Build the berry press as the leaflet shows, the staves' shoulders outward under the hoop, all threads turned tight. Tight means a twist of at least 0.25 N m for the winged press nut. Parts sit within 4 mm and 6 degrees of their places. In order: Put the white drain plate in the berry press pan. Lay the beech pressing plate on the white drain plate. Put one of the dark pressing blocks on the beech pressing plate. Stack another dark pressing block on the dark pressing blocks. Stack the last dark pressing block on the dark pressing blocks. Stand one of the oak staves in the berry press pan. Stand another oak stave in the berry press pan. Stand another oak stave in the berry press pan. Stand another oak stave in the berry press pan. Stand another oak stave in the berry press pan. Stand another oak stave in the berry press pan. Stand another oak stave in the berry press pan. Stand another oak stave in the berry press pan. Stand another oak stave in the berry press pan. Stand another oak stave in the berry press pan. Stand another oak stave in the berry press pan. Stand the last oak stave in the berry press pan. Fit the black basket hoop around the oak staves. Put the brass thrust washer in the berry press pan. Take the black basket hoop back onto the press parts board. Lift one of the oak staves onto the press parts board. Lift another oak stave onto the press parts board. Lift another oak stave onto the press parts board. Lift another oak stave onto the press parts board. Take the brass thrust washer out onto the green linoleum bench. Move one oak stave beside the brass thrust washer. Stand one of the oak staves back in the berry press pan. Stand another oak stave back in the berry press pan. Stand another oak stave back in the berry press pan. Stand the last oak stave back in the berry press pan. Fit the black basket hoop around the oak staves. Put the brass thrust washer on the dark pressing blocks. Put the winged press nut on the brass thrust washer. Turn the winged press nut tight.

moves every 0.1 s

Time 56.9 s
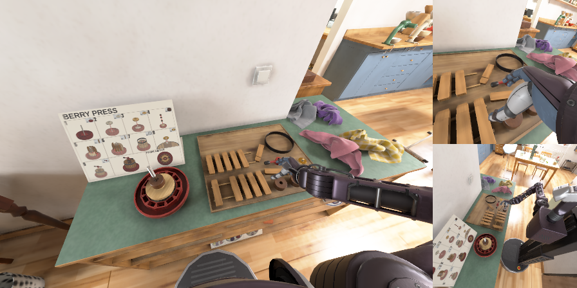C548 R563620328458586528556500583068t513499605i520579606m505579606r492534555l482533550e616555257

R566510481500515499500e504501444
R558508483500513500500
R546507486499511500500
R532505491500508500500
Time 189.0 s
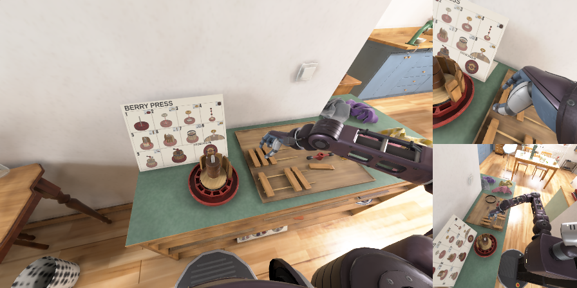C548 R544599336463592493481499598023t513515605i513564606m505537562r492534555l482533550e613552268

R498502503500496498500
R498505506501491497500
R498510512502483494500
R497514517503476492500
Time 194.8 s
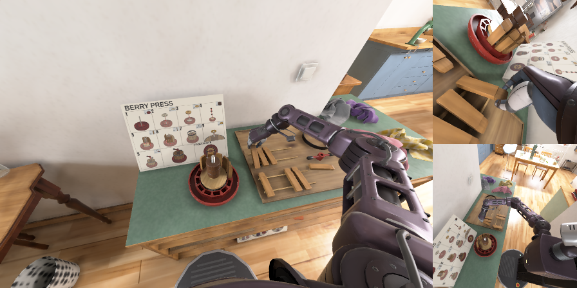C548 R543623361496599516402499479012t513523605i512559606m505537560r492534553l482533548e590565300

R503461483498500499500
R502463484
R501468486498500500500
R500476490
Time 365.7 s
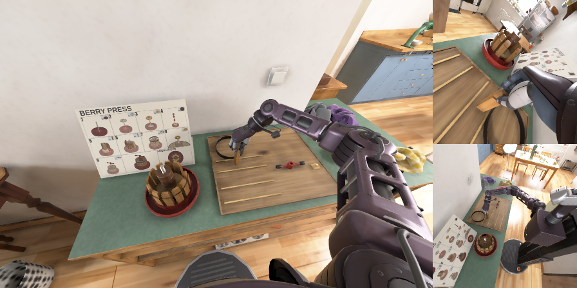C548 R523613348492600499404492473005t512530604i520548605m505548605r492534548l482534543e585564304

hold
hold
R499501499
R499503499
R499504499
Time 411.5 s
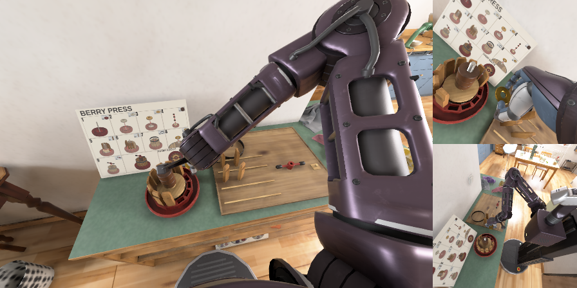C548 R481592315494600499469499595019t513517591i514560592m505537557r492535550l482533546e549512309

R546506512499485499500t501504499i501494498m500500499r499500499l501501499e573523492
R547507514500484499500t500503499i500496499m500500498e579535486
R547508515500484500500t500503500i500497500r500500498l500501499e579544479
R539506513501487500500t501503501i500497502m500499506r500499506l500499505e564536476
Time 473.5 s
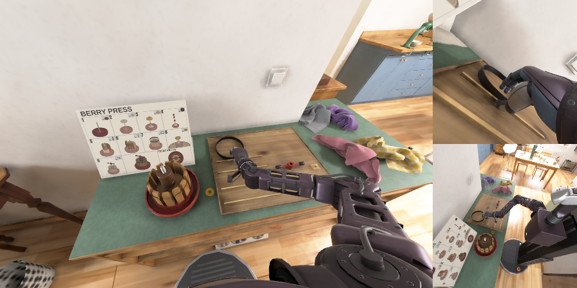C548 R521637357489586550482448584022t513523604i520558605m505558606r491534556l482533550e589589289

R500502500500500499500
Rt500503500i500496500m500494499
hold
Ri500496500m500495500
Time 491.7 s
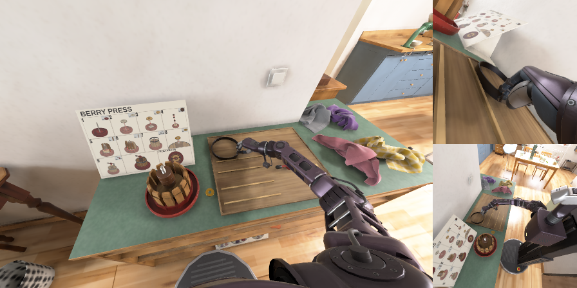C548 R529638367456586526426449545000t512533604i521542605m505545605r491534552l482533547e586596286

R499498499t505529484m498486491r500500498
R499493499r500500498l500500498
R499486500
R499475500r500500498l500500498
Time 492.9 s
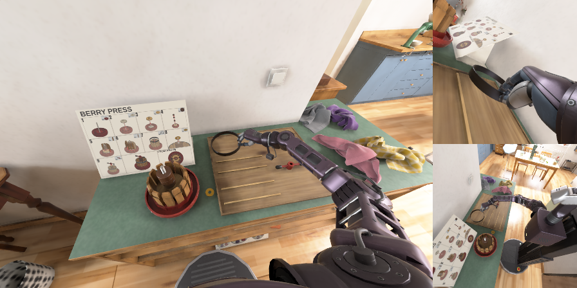C548 R529624367456586526426449544000t511534603i520542605m505546606r492535548l482534543e591589287

hold
hold
hold
R496492495500499501500m499483489r500501499
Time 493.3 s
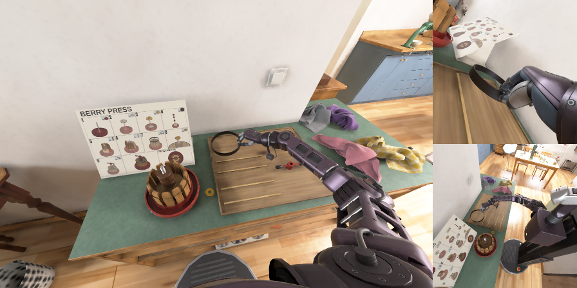C548 R529624367456586526426448544000t511534603i520542605m505546606r492535547l482535543e591588287

R493485489500498501500
R487474480500496502500
R483464473500495502500
R477453466500493503500
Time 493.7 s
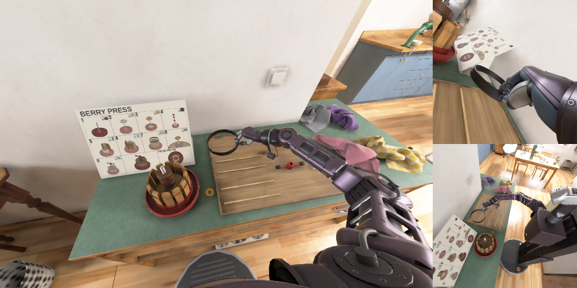C548 R524613359453585524425447540000t511534603i520543605m505546606r492536547l482535543e596584285

R474448461499492503500
R472446458499491503500
R470448457499491504500
R465456458499490504500
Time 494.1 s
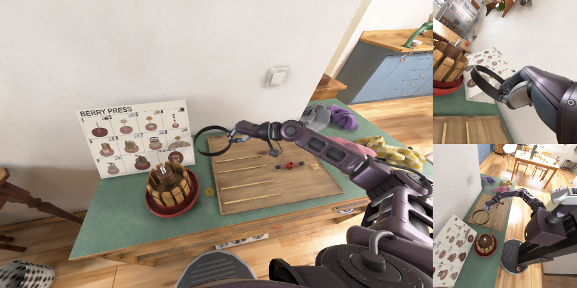C548 R514594343448583517423445532000t511534603i520543605m505546605r492536547l482535543e601574284

R458466459498489504500t510527485m499483489
R449478461498488504500e486501519
R442488463498488505500e478507525
R439496466498488505500
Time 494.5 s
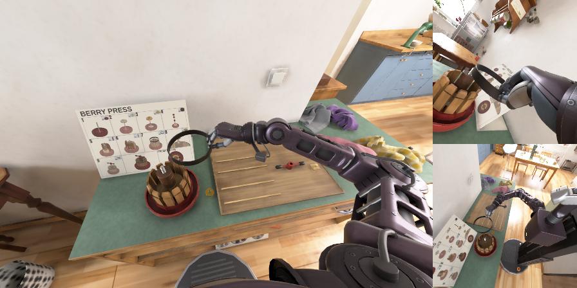C548 R494586328442581507421442522000t512534603i520543606m506546605r492536547l482535543e597574290

R440502469498488505500
R450510475499490504500
R461518481499492503500
R477527488
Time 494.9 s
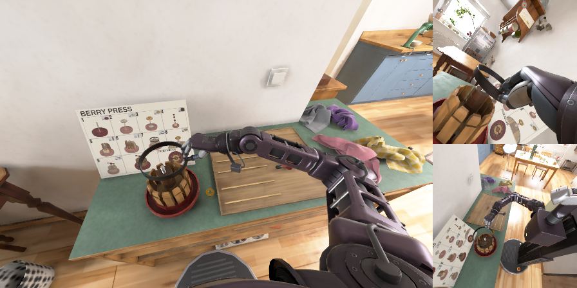C548 R477591319439579498421439513000t513534603i521543606m506545605r492536547l482535543e585581298

R488532493500498501500
R496529497
R499525499
R499516499
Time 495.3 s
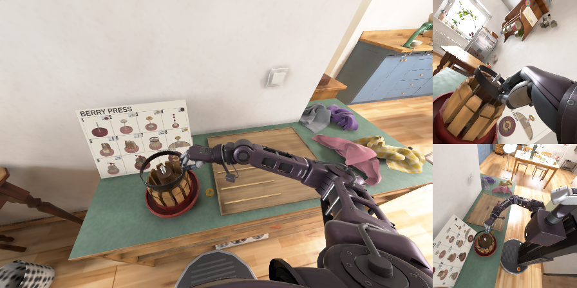C548 R475601318438579497422439512000t513534603i521544606m506545605r492536547l482535543e582588297

R499510499
Rt507527485i495483492
R500501499
hold
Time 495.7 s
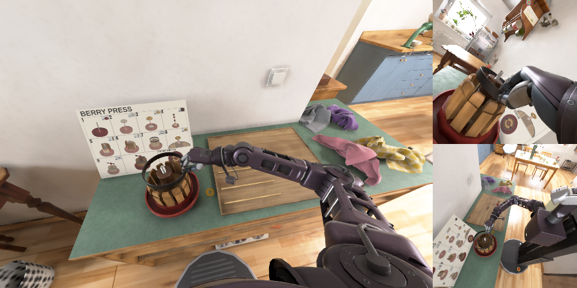C548 R475604318438579497422439512000t514534603i520545606m505544605r492536547l482535543e582589296

hold
hold
R499499498
R499499496501500500500
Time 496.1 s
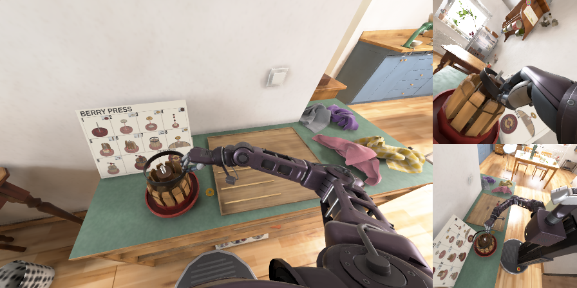C548 R475604318438579497422439512000t514534603i519545606m505544604r492536547l482535543e582589296

R499500492503500501500
R500501490505500501500
R500501489505500501500t505527486i496481491m499486491
R500501489505500500500
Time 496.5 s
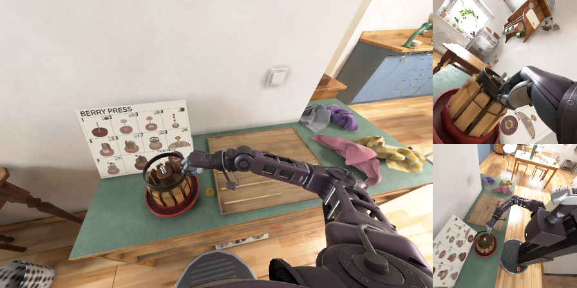C548 R475604315438578502422438509000t514534603i520545606m505544604r492536547l482535543e583590295

R499500491
R499500494503499500500
R499500497
R499500498501500501500t504527486
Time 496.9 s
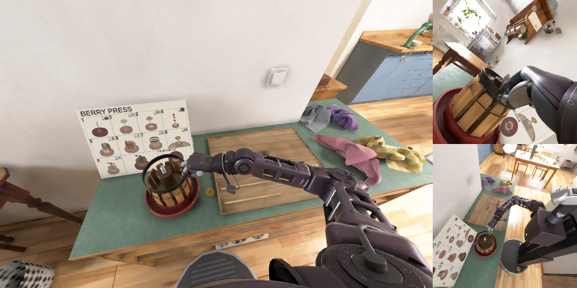C548 R475605313438579504422438506000t514534604i520545606m504544604r492536547l482535543e584590294

hold
hold
hold
R499499499500500499500
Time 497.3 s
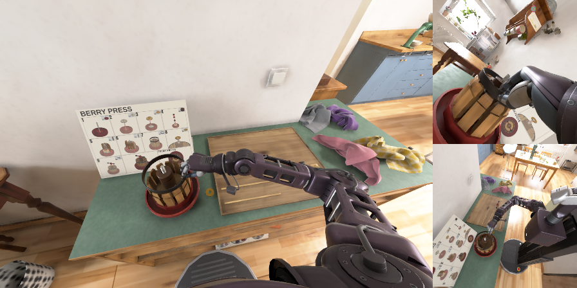C548 R475605313438578504422438506000t513534604i520545606m504544604r492536547l482535543e584590293

R499500498
R499500496501500498500
R499500495501500498500
R499501496501500498500
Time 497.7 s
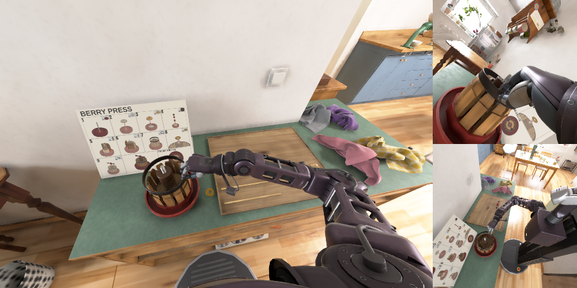C548 R475605312440580505420440506000t513534604i520545606m504544604r492536547l482535543e584590293

R499503498t504527486m500487492
R499505499
R499505499
R499505499
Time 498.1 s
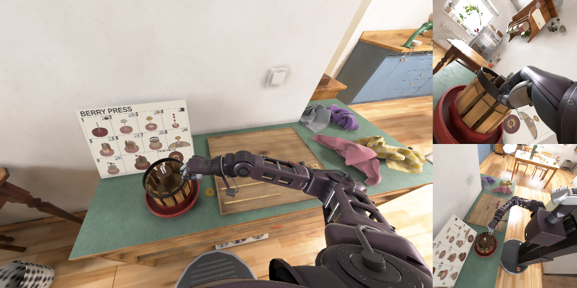C548 R475607312441581505420441506000t513534603i520545606m505544605r492536547l482535543e583591293

R499506498500502500500
R499506498500504500500
R499506498500506500500
R500504499
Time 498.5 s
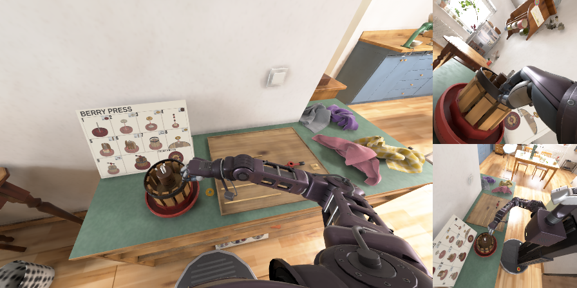C548 R475609312441580508420441510000t513534603i520545606m505544605r492536547l482535543e583594291

R499499499500499500500
R499499500
hold
hold
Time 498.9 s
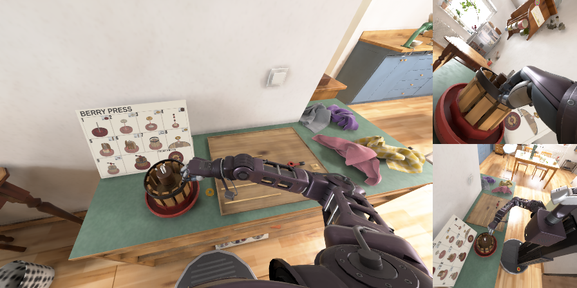C548 R475609312441581507420441509000t513534603i520545606m505544605r492536547l482535543e583593291

Rt503526486m499486490
hold
Rt503522489i496484493m499488492
Rt502510496i499493497m499494497
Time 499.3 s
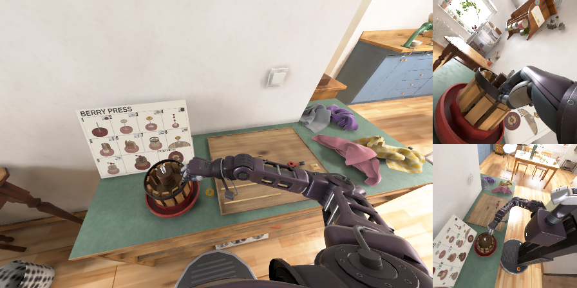C548 R475609312441581507420441509000t512534603i522544606m506545605r492536547l482535543e583593292

R499500499t501499500i499501500m499500500
Rt500498500i498503500m500502500
Rt500496500i499505500m500504500
Rt500494500i500510500m500506499r500499503l500500502
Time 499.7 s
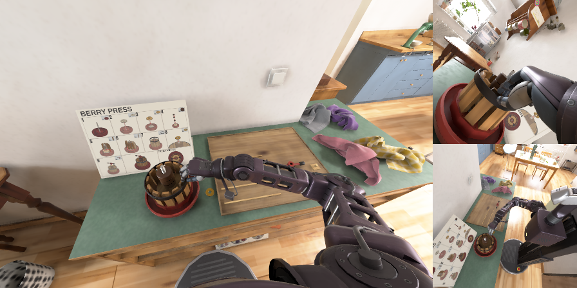C548 R475609312441581507420441509006t512530604i520549606m505548605r492536547l482535543e583593292

Ri500506500l500499503
Rt500498501i500502499m500503500r500499506l501498505
Rr500500504
R499496499r500500502l500500503
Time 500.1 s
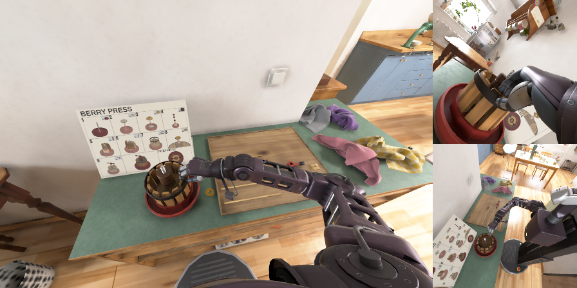C548 R475609312441581507420441509014t512526605i520552605m505552605r492535552l482533548e583593292

R499491499r500500502l500500501
R499480500l500500502
R499471500
R499469499r500500501
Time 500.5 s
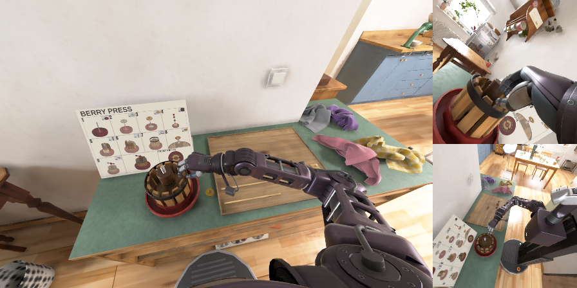C548 R475601312441581507420441509013t512527605i520552605m505552605r492535554l482533550e583591293

R499474499
R499484499r500499501
R499493499
hold
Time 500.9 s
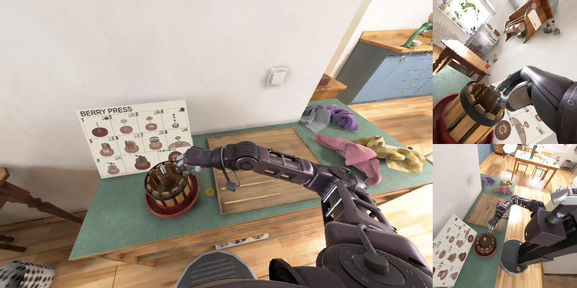C548 R475595312441581507420441509013t512527605i520552605m505552605r492534555l482533550e583589295

hold
hold
R494501495500500499500
R488502489500499498500
R477504480500499497500
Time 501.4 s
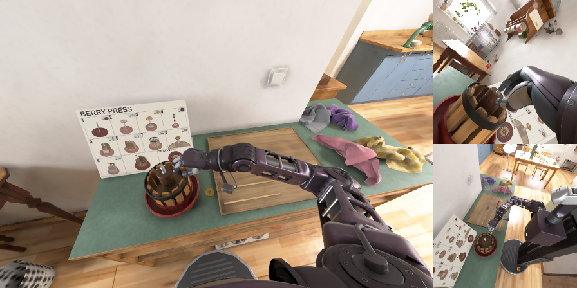C548 R473596310442581506419442508013t512527605i520552605m505552605r492534555l482533550e581591296

R469507474499500496500
R462511467499500495500
R460516465499500495500
R464519468500500495500
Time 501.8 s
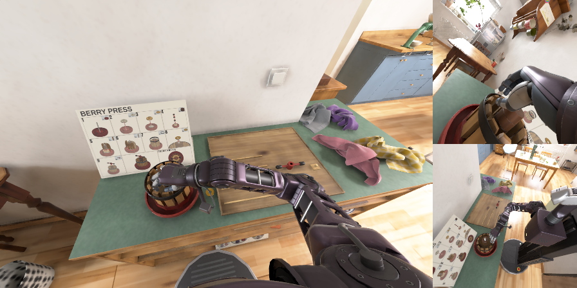C548 R459601297447585505416447509013t512527605i520552605m505552605r492534555l482533550e565601297

R471521474500500496500
R481520483
R490516491500500499500
R496510496
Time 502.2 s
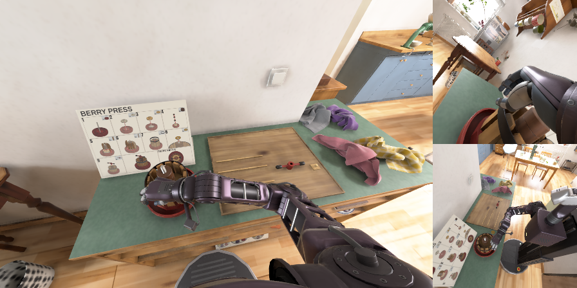C548 R453608292450587505414450509013t512527605i520552605m505552605r492534555l482533550e556608293

hold
hold
hold
R499504500
R499509500
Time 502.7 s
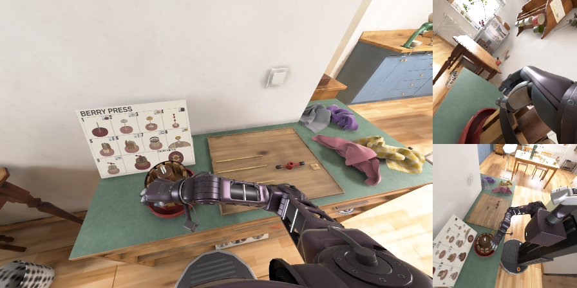C548 R453609291450586505414450509013t512527605i520552605m505552605r492534555l482533550e556609292

R500514500
R500515501500501499500
R500511502
R501505504
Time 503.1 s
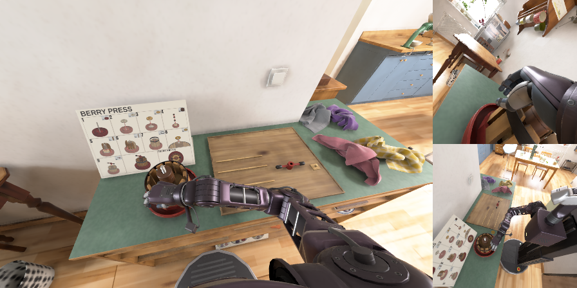C548 R453614292451587506414450510013t512527605i520552605m505552605r492534555l482533550e557610290

R501501505
R501500505
R500500503
R500500502
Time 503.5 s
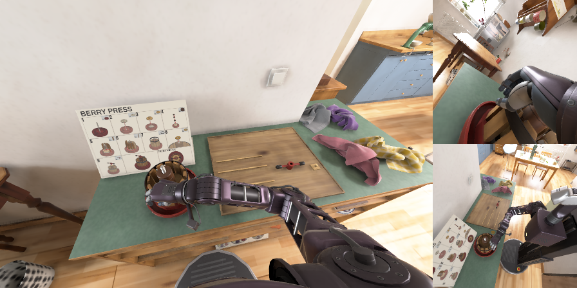C548 R453614294451587506414450510013t512527605i520552605m505552605r492534555l482533550e558609291

hold
hold
R499499498
R498496496
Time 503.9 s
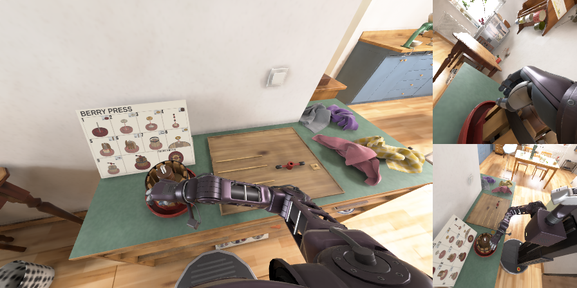C548 R454614294451587506414450510013t512527605i520552605m505552605r492534555l482533550e558609291

R497488494
R497481493
R497479494
R498482497
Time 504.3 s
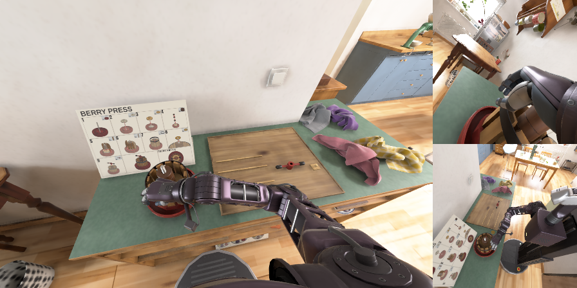C548 R453608292451587506414450510013t512527605i520552605m505552605r492534555l482533550e556609293

R498489498
hold
hold
R499500500
hold
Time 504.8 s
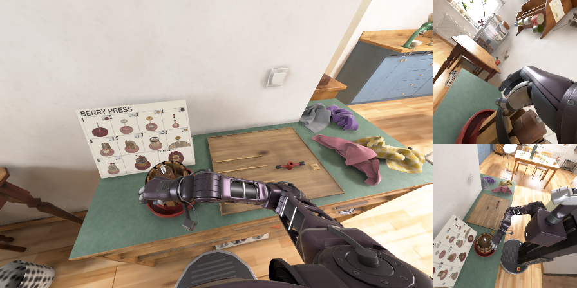C548 R453605292451587506414450510013t512527605i520552605m505552605r492534555l482533550e554608294

R503501500500498500500
R511503500500494500500
R520505501500489500500
R527506502500485500500
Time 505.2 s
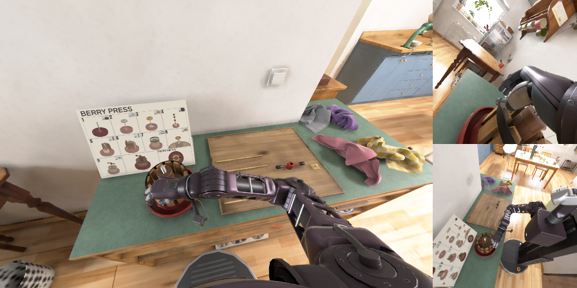C548 R458607292450587501413450501013t512527605i520552605m505552605r492534555l482533550e560605295

R528506502500485501500
R526506502499486500500
R518504501499490500500
hold
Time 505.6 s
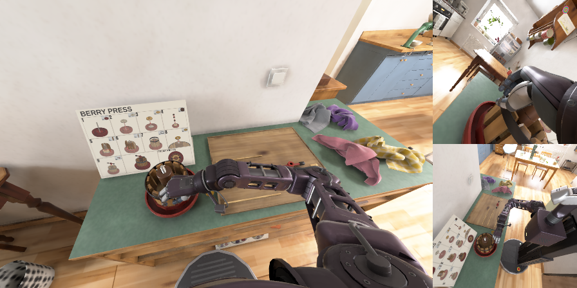C548 R467609292450587493414450487013t512527605i520552605m505552605r492534555l482533550e573594299

hold
hold
R499504499
R500508499
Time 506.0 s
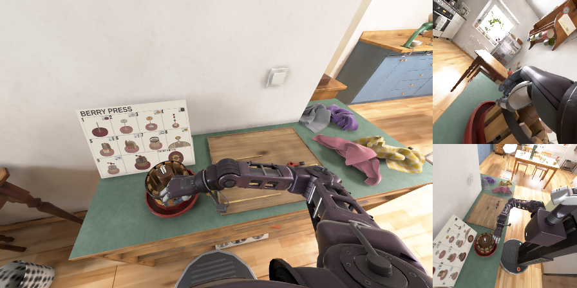C548 R467609292450587492414450487013t512527605i520552605m505552605r492534555l482533550e573593299

R500513499
R499514500
R499511501
R498505503
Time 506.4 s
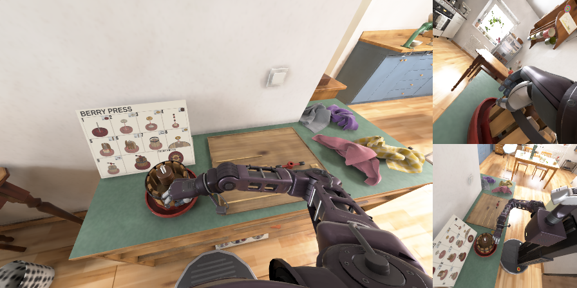C548 R467614292450587492414450487013t512527605i520552605m505552605r492534555l482533550e574595297

R498502504
R498500504
R498500503
R498499502
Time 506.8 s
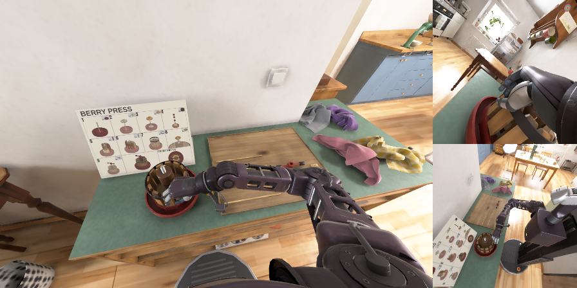C548 R466614294451587492414450487013t512527605i520552605m505552605r492534555l482533550e573594298

hold
hold
R500499498
R500496496
R501488494
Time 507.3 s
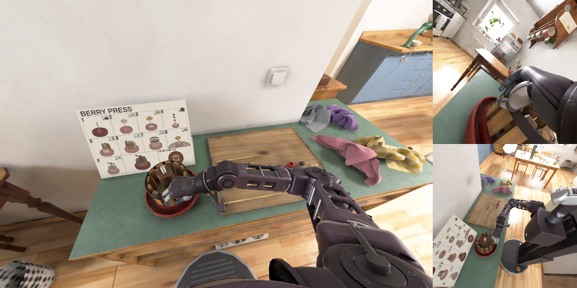C548 R466613294450587492414450487013t512527605i520552605m505552605r492534555l482533550e573594298

R501481493
R501479495
R500482497
R499490498
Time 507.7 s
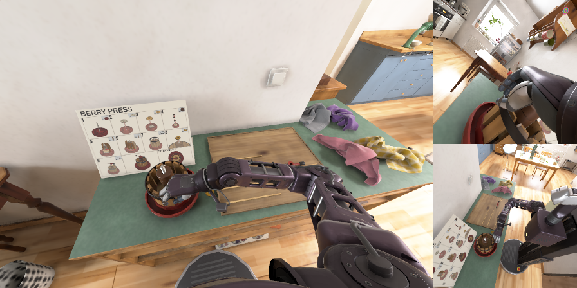C548 R467606292451587492414450487013t512527605i520552605m505552605r492534555l482533550e573592299

R499496499
R499499499
hold
hold
R501503500
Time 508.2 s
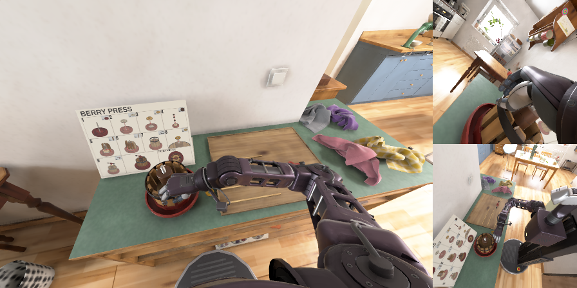C548 R467605292451587492414450487013t512527605i520552605m505552605r492534555l482533550e573592300

R504506500
R505508500
R505508500
R503506500
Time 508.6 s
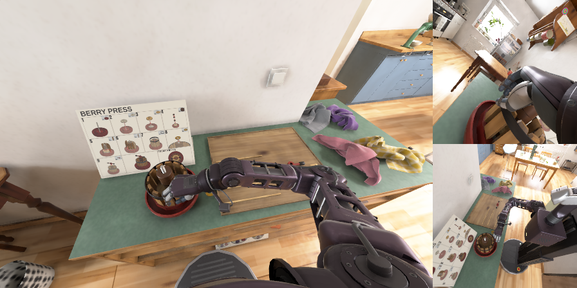C548 R469608292450587492414450487013t512527605i520552605m505552605r492534555l482533550e575592298

hold
hold
hold
R499503499
R499507499
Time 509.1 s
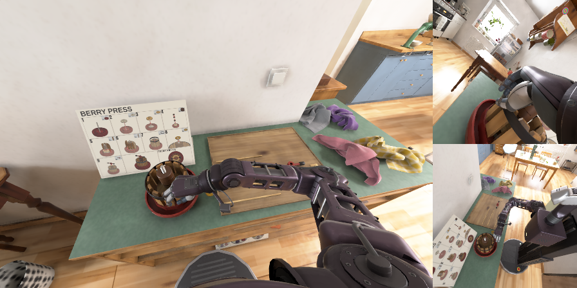C548 R469609292451587492414450487013t512527605i520552605m505552605r492534555l482533550e576592298

R500512500501500500500
R500514501
R499511501
R498506502
